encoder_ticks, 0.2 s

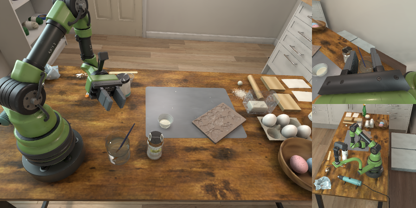R joints -21 52 130 -89 99 -49, 190 -89 192, -18 -98 -12, -93 13 33, 34. Camera -23 -432 584, 54 46 -71, 70 -72 6
1811,2637,3522,1033,3173,1495,34

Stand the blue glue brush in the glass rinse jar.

done
